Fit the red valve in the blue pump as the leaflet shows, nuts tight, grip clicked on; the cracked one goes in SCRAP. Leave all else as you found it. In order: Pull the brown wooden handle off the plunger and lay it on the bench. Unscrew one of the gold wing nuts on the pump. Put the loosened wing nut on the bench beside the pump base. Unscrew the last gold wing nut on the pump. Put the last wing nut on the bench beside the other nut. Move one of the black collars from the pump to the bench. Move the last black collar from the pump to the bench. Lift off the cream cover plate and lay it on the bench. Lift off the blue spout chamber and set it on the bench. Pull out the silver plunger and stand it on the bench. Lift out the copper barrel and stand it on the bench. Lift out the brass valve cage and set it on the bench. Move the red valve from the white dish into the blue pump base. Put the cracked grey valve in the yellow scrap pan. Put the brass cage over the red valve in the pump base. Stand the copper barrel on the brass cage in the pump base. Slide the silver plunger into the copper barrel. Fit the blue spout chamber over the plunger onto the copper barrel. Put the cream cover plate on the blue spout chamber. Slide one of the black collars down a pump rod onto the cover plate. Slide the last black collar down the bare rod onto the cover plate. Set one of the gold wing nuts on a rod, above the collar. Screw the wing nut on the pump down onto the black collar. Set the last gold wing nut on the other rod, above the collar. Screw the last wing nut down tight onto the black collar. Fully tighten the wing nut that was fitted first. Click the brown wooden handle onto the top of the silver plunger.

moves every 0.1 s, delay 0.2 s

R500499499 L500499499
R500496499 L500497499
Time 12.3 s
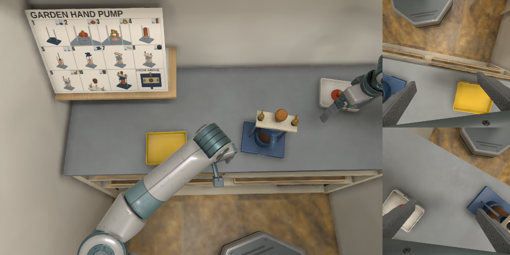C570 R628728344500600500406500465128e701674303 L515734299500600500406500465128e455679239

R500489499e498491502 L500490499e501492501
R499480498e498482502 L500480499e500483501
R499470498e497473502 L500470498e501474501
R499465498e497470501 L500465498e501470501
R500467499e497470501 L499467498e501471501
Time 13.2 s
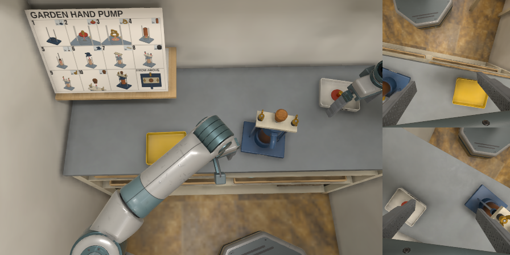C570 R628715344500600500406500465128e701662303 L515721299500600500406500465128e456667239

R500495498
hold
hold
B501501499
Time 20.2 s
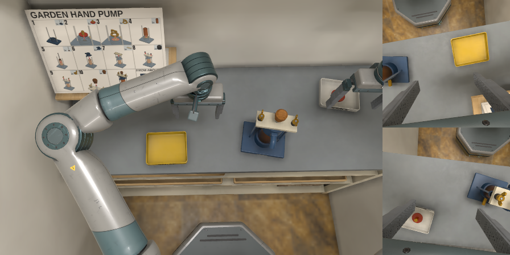C570 R626710342500600500400500504128e683656280 L508716337500600503400500502114e431661300

R469491497500524500500 L521498500515520497492
R469491497500524500500e480484512 L522498500515520496500
R468491497500524500500 L522498500515520495492
R468491497500524500500 L523497500514520495500
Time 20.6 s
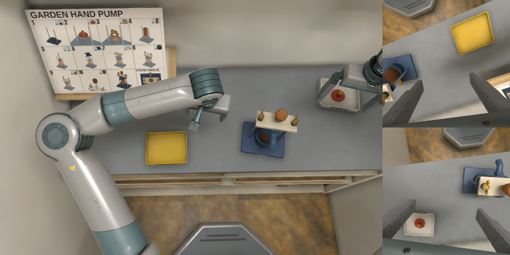C570 R617707342500600500404500528128e679652283 L514716337504598518403500522098e431661300

R468491497500525500500 L523497500514520494491
R469491498500525500500 L523497500513520493500
R469491498500524500500 L524497499513520492492
R468492498501524500500 L524497498513520492500
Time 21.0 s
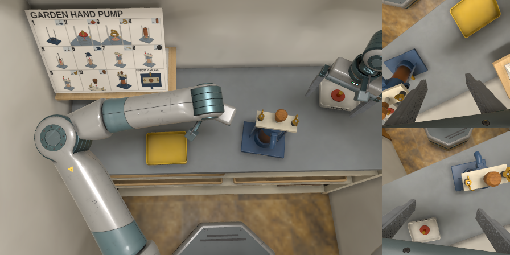C570 R607705341500600500415500553128e672647287 L522715338515594531410500543081e430663300

R468492498501524500500e476484509 L524497498513520491492
R468491497500524500500e475483508 L524496497512520490500
R469491497500524500500 L525496497511520489492e486521495
R469491498500524500500 L525496497511520489500
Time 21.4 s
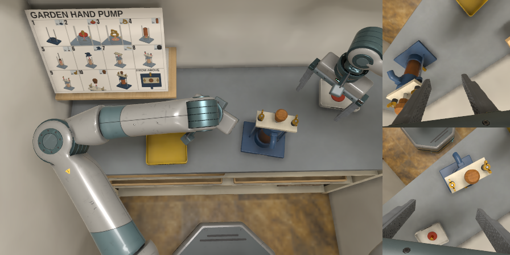C570 R597702341500600500432500573128e665642290 L529715338530587539421500562065e427668299

R469491498500524500500 L525496497510520488491
R469491498500524501500 L525496496510520488500
R469492497500524501500 L525495496509520487492
R470492497501524500500 L525496494508520487500
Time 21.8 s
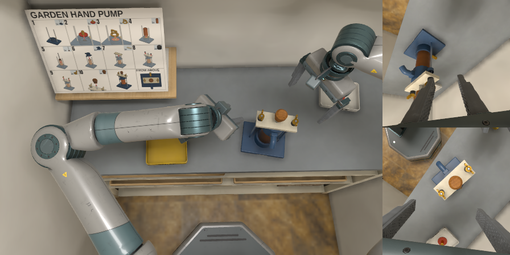C570 R587700341501600500454501589128e657637292 L537714337549578540437500578048e422675298

R471492497501523500500 L525495494507520486492
R475492498501520500500e476487503 L525495494507519486500
R480494498500516500500e480489502 L524495494506519486496
R487496498500510500500 L521496494505516488500
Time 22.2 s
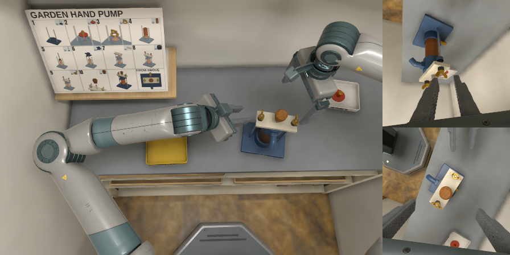C570 R578697340501600500478500598128e650632293 L545713336567567533456500590032e419684297

L516496495504513490500
L510497497
L506498498
hold
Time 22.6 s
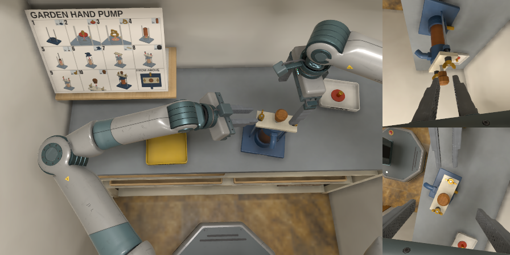C570 R573696340501600500490500599128e644629293 L551712334580556523472500596028e418692296

L501499498500501499500
hold
hold
hold
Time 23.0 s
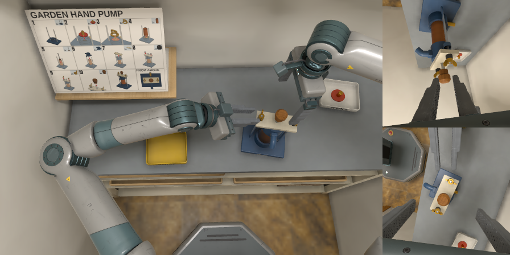C570 R573696340501600500490500599128e644629293 L552711334581554522474500596028e418694296

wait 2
L501499498
R501498498 L501499497
hold
L501499498
hold
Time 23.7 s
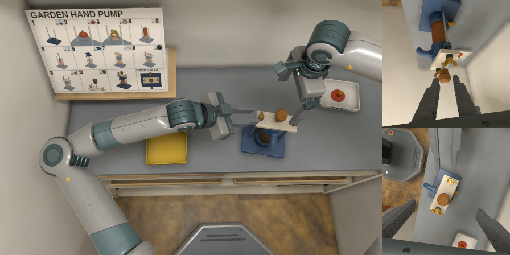C570 R573696340501600500490500599128e644629293 L552711334581554522474500597028e418694296

hold
R504506495500501501490 L508504500
R507514492500501501471 L516509501
R508525492 L524514501
R506534495500501500481 L527515502e521506515
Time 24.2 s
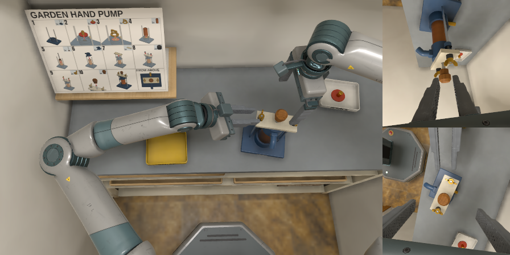C570 R573696339500600500490500599120e645629293 L552711334581554522474500597028e418694296

R503539498 L528516503
R500542499500500500483 L527516503
R499540499 L525515502
R500538498500500500497e501515510 L522513501501501500500
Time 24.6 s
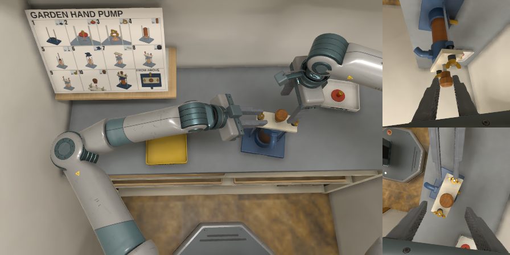C570 R575706338500600500491500600080e648633294 L560716335581554522474500597028e424696301

R500529498 L515509500
R500521498
L503501499500500500500
hold
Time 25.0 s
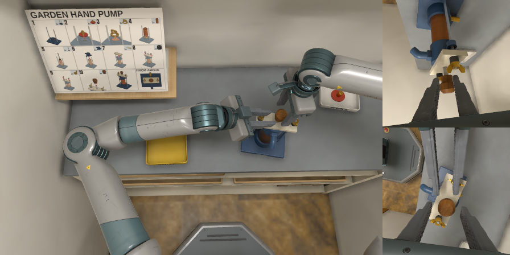C570 R575718338500600500491500600060e649637297 L568721336582554521475500597028e431699305

R500501499
hold
R500499499500500500464
R500499499
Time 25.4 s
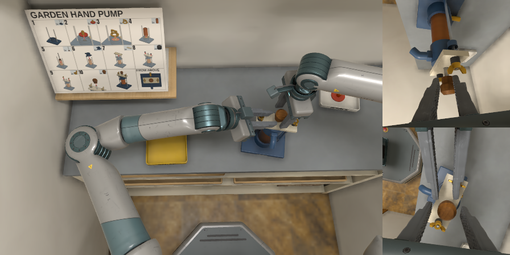C570 R575721338500600500491500600060e649638298 L568721336582554521475500597028e431699305

hold
L500499499
R500496499
R500490499
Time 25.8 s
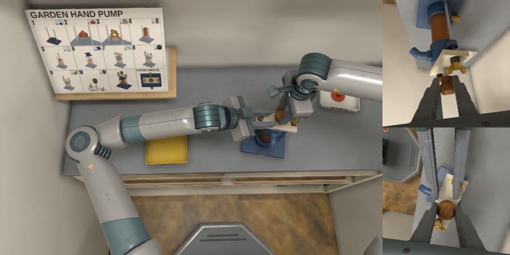C570 R575721338500600500491500600037e649639298 L568721336582554521475500597028e431699305

R500485499 L504502500
R500482498 L511506501
R500484498 L518511503
L523514504
R500494499 L522514504
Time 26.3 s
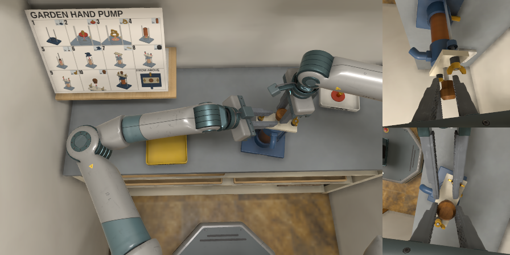C570 R575718338500600500491500600037e649637297 L569722336582554521475500597028e432700305

L518511503
L512507502
hold
hold
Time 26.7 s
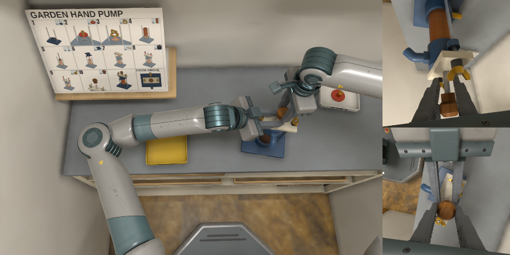C570 R575716338500600499491501600037e649637297 L576726338582554521475500597028e439703308

L500500499
hold
L500500499500500500472
hold
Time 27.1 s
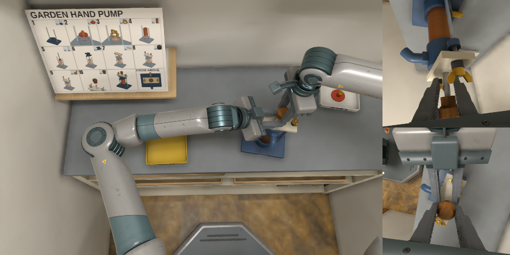C570 R575716338500600500491500600037e649637297 L578727338582554521475500597028e440704309

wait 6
R499498499
R499498499501500501500
hold
L500499498
hold
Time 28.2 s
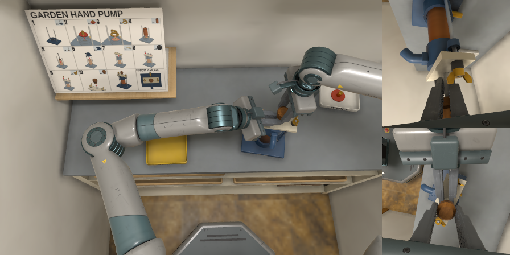C570 R575716338500600500491500600037e649637297 L578728339582554521475500597011e440704309

hold
R499495499
R499491499
R499488499
R499484499
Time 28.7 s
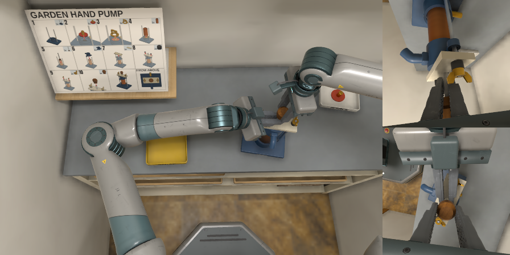C570 R575715338500600500491500600037e649637297 L578727338581554521475500597011e440704309

R500480499
R500480499
R500485498
hold
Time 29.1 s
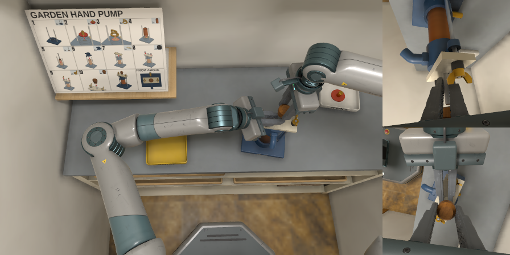C570 R575711338499600500491500600037e649635296 L578728338581554521475500597011e440704309

hold
hold
hold
L500498499500500500517
hold
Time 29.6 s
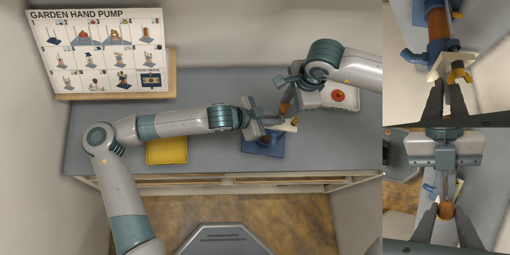C570 R575708338499600500491500600037e649634295 L578728338581554521475500597011e440704309

hold
R500499499
R502504504500502500500e496501503 L494496497
R506512512500506500500 L483489494
R511524522500512500500 L470480491
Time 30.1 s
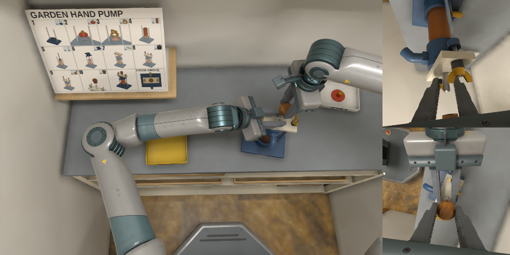C570 R575708338499600500491500600037e649634295 L578727338581554521475500597028e440704309

R514536530500517500500 L460473489
R517546535500521500500 L453470486500500501500
R517553536500522499500 L449471484500501503500e458477475
R517558534501523499500e494529519 L447479482499503507500e461473475
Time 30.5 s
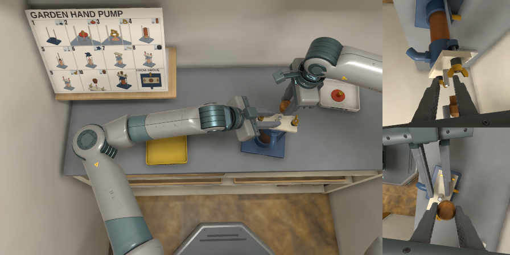C570 R578714344499600500501500600037e649637297 L570723337581554521475500597028e434701306

R515561530501523499500e493529519 L446490479497506513500
R513563527501524500500e493531519 L447502477496508518500
R513564526501524500500e493533519 L450511475495510522500
R513565525501524500500 L453516476495510523500
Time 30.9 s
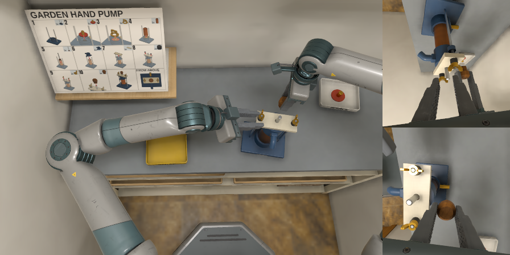C570 R583732355500600499526501597037e648646303 L554716332578559519477499597028e421693298

R513565525501523500500 L454518477496510524500
R512564524501523500500e493546519 L454519477497510524500
R512564524501523500500e494551518 L453519477498510525500
R510559521502521500500 L453518477498510525503
